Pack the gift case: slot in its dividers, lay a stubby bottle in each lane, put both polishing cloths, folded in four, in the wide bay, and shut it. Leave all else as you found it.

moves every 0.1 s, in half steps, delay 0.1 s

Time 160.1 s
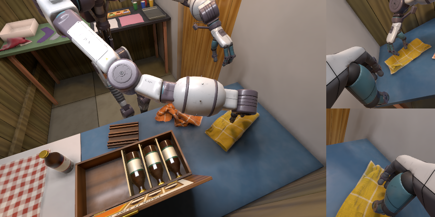C552 R584659361499600499575501566045t521525653i530591655m506591654e459589363 L574627436511598486443517581045t521475653i530409655m506409654e542589579

hold
R498516499
R497532496e503504506 L502500501
R496546495
R495544493
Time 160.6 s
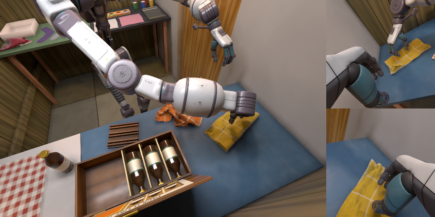C552 R584662361499600499576502565045t521525653i530591655m506591654e460590364 L573627436511598486443517581045t521475653i530409655m506409654e542588579

R495540497
R497528496
R501520498
R499518502
hold
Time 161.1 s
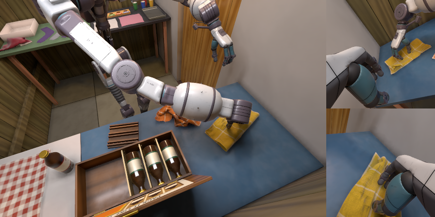C552 R583671360499600499576501565045t521525653i530590654m506590654e461592367 L574627436511598486443517581045t521475653i530409655m506409654e542588579

R498514499
hold
Rm500501501
Rt500502500i500500501m500500501
R498512499t500505500i500496500m500496500
R498510499m500496500
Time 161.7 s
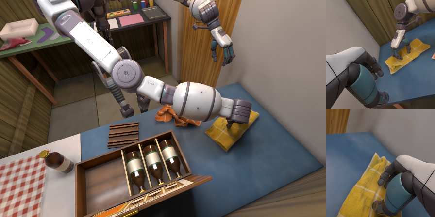C552 R583671360499600500576501565044t521525653i530589655m506590654e461592368 L573627436511598486443517581045t521475653i530409655m506409654e542588579

Rt500505500i500495500m500495500
Rt500505500m500496500
R498508499i500496500m500496500
Rt500505500i500495500m500495500
Rt500505500i500495500m500495500
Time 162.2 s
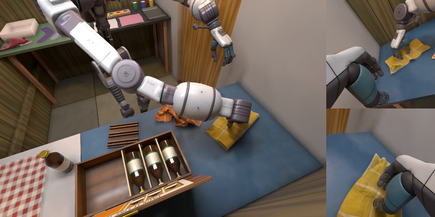C552 R583671361499600500576501565033t521531653i530585655m506583654e461593367 L573627436511598486443517581045t521475653i530409655m506409654e542588579

Ri500495500m500495500
R497510498t500505500i500495500m500495500
Rt500505500i500495500m500495500
Rt500505500i500495500m500495500
Rt500506500i500494500m500495500
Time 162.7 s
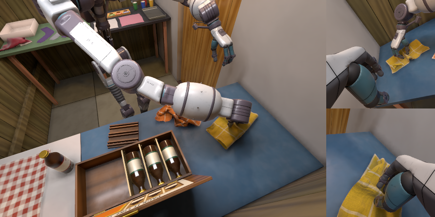C552 R583671360499600499576501565020t521537654i530578655m506576654e461593367 L573627436511598486443517581045t521475653i530409655m506409654e542588579

Rt500506500i500494500m500495500
Rt500506500i500494500m500495500
Rt500506500i500494500m500495500
Rt501506500i500494500m500495500
Rt501507500i500493500m500495500
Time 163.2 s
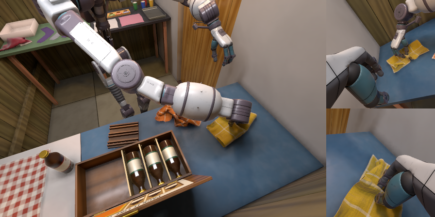C552 R583671360499600499576501565005t521544654i530570655m506569655e461592367 L573627436511598486443517581045t521475653i530409655m506409654e542588579

Rt501507499i500493499m500494499
Rt500508499i500492499m500494500
Rt501510497m500497499
Rt502521493i499486495m501494497
Rt504533487i499479491m501490494
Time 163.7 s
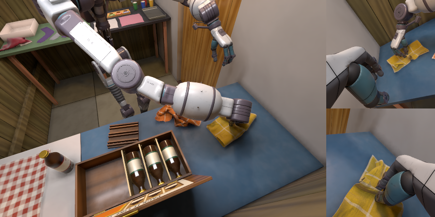C552 R583671360499600499576501565000t521545655i530566656m505565655e461592367 L573627436511598486443517581045t521475653i530409655m506409654e542588579

R498510499t504536485i499477490m501489494
hold
hold
hold
hold
R498488499
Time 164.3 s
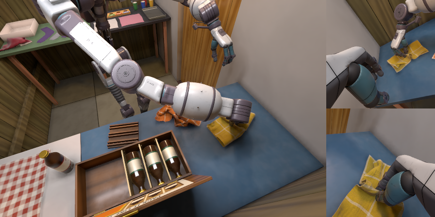C552 R583671360499600499576501565000t519547654i528565655m505564654e461592367 L573627436511598486443517581045t521475653i530409655m506409654e542588579

R498466499
R501436498
R500416500
R496406500
R489408496e480462461
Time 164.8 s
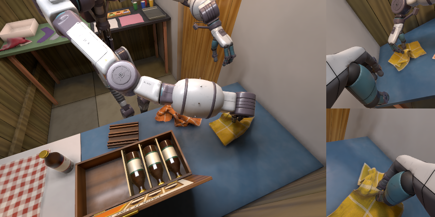C552 R583658360499600499576502565000t519547654i528565655m505564654e458589361 L574627436511598486443518581045t521475653i530409655m506409654e542588579

R483406493e476460457
R476402486e470462456
R462410481e460470452
R449414472502502501500
R432432462502506501500
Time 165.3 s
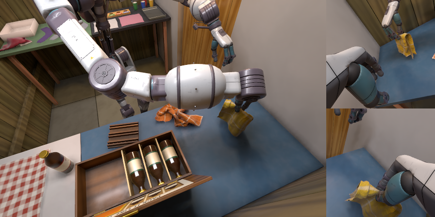C552 R577633357499600498576502565000t519547654i528565655m505564654e450580349 L574627436511598486443518581045t521475653i530409655m506409654e542588579

R418452454502508501500
R410474447502512501500
R408488444502514501500e400502449
R406496443502514501500e398502452
R406496443502512501500e399502459
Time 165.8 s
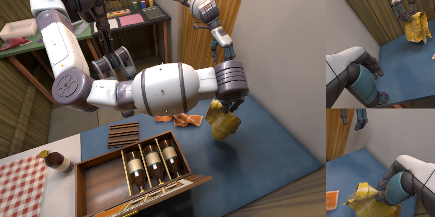C552 R556621345499600498581502558000t519547654i528565655m505564654e427578334 L574627436511598486443518581045t521475653i530409655m506409654e542588579

R405498444502512501500e401504468
R408494444502514501500e400502474
R408496444502514501500e403498477
R405500444502514501500e402498482
R405498444502514501500e402494486
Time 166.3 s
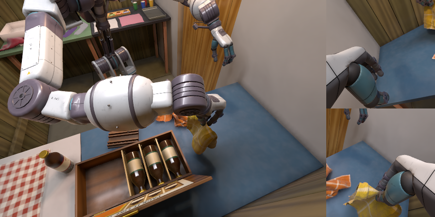C552 R531619330500600499588501547000t519547654i528565655m505564654e399579326 L574627436511598486443518581045t521475653i530409655m506409654e542588579

R407496445502512501500e405492490
R406500447502512501500e405492493
R405502449500510500500e406492496
R403498452500506500500e408488501
R401502456502504501500e410486505
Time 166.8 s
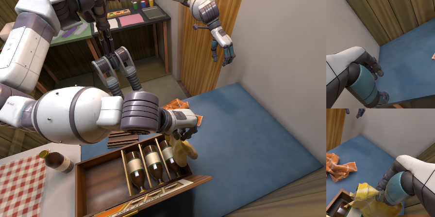C552 R505619316500600499593500537000t519547654i528565655m505564654e373577323 L574627436511598486443517581045t521475653i530409655m506409654e542588579

R402506459e413486508
R400508462e415486512
R403506464e419482514
R409506465
R431506473
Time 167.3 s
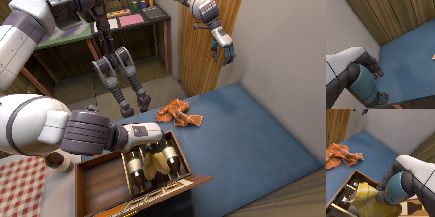C552 R478620305500600500594500535000t519547654i528565655m505564654e349573326 L574627436511598486443518581045t521475653i530409655m506409654e542588579

R452502480
R477502492
R493502496
hold
hold
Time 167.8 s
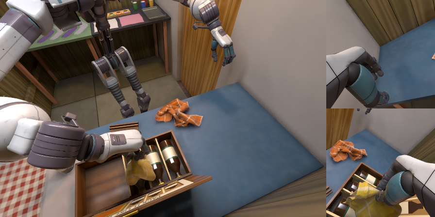C552 R467621300500600500593500535000t519547654i528565655m505564654e340571328 L574627436511598486443517581045t521475653i530409655m506409654e542588579

hold
hold
hold
hold
hold
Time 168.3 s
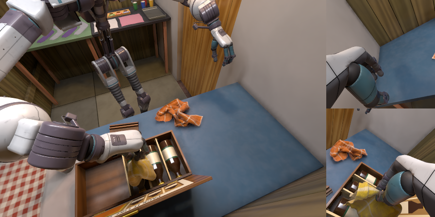C552 R467621300500600500594500535000t519547654i528565655m505564654e340571328 L574627436511598486443517581045t521475653i530409655m506409654e542588579

hold
hold
hold
hold
hold
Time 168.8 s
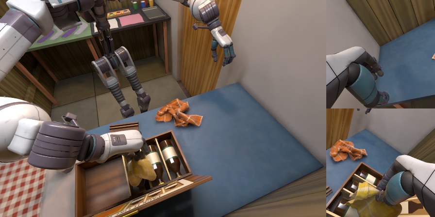C552 R467621300500600500594500535000t519547654i528565655m505564654e340571328 L574627436511598486443517581045t521475653i530409655m506409654e542588579

hold
hold
hold
hold
R489516496501502494500
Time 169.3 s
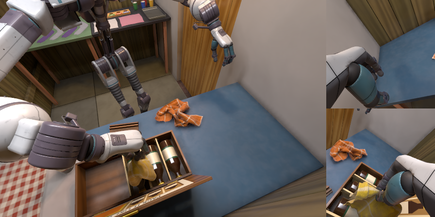C552 R467621300500600500594500535000t519547654i528565655m505564654e340571328 L574627436511598486443517581045t521475653i530409655m506409654e542588579

R475536491505502487500
R452554483507500483500
R437562474505500482500
R424562471504500489500
R419554468e453488519
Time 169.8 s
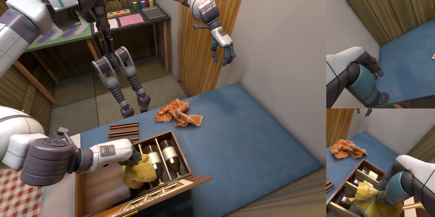C552 R459631297510599504593489535000t519547654i528565655m505564654e330573332 L574627436511598486443517581045t521475653i530409655m506409654e542588579

R423548470
R431548473498500503500
R438550476499500506500
R442548477498500508500
R445546480498500508500
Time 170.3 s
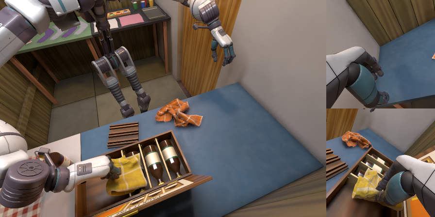C552 R439644290511599504593489535000t519547654i528565655m505564654e321571336 L574627436511598486443517581045t521475653i530409655m506409654e542588579

R449542481496500507500
R452538483497500510500
R454534484496500511500
R459536486496500511500
R467538489496500511500
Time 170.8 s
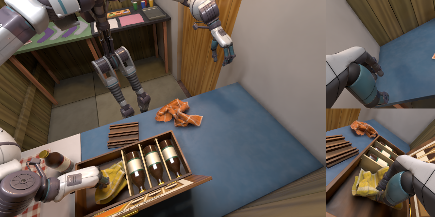C552 R425655284503600501593497536000t519547654i528565655m505564654e318570338 L574627436511598486443517581045t521475653i530409655m506409654e542588579

R482536492496500511500
R495534497495500509500
R503534499495500509500e512504495
R503530502497500510500e515508494
R502516501e508504498
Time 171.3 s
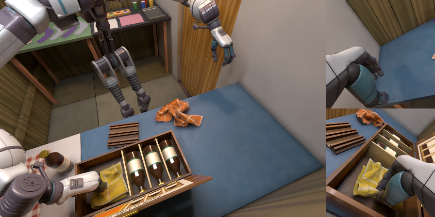C552 R420666283494600498593506535000t519547654i528565655m505564654e319572338 L574627436511598486443517581045t521475653i530409655m506409654e542588579

hold
hold
hold
hold
hold
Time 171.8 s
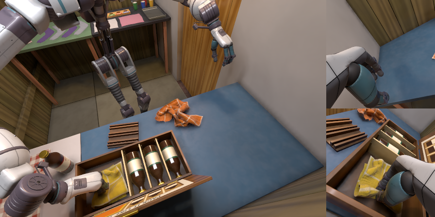C552 R420668283492600497593509536000t519547654i528565655m505564654e321573337 L574627436511598486443517581045t521475653i530409655m506409654e542588579

Rt506534486 L494504490499496502500t500497500i500502500m500501500
R501498498t505524491i501486494m501496497 L488508480501492503500t500494500i500506500m500504500
R501498498t503505497i502502499m500507500 L481514464501490503500
Rt502492499i501511500m500513500 L477518455503486502500t500495500i500506500m500504500
R500498500t501488499i500516500m500515500 L471522445503484504500t500496500i500505500m500504500
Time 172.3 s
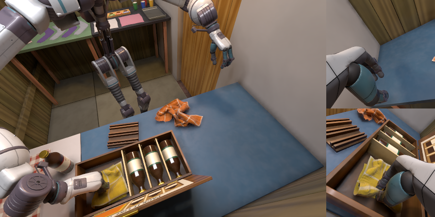C552 R420667283491600497593509535000t520548653i530567655m506567654e321573337 L571629431510599487438516577036t522470653i530414655m506413654e542596574

R500496500t501486500i500514499 L468522438503482504500t500496500m500504500
R500496500t500493500i500506499m500505500 L464524437503480504500t500501500i500501500m500501500
R500494500t500499500 L464524437503480502500t500496499i500504499m500501500
R502484501i500498500m500499500 L464526437505482503500t500499500i500501500
R503472502t500504500i500499500m500500501 L464526437504482505500i500502500
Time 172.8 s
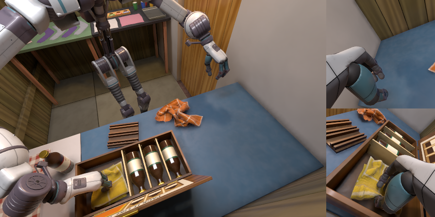C552 R420666283491600497593509535024t521536653i530580654m506580654e320573337 L562636415508599492425511566028t522466653i530420654m506416654e540617550

R507460504t501507499i500498500m500499500 L464526437503480504500t500495499i500503499m500502500
R510450503t500500501i500500501 L465526439503480504500t499500500i500499500m500501500e484542406
R511438504500502500500 L466526438503482504500m500502500e483534408
R513428505500504500500t500496501 L466524438504482505500t500502501e477532409
R513424505499512497500 L466522438503480504500e473528409
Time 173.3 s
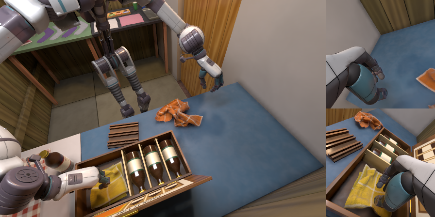C552 R423653284491600497593509534021t521538654i530580655m506579654e318569337 L552643398504600496414506551025t521465653i530419654m506418654e535630524

R514430508501522494500i500499499 L464528438503480504500
R513442510503526495500 L464528438503482504500
R513448510501528494500 L466526438503482504500
R511456509501528494500 L468530438503484502500
R512460507501528494500 L470534444503488502500e473510434
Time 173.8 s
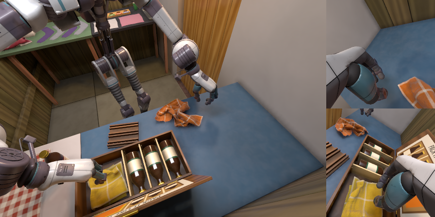C552 R426636286495600498599505514022t522537653i530579654m506579654e313560339 L543650381501600499406501535026t521465653i530419655m506419654e527637500

R510464506501524494500 L474536453502492501500e476508452
R510468506501522494500 L479534460500496500500e479508468
R506474506500516496500 L484526471
R504484505499510497500 L491518483
R502492501501506498500 L495510493
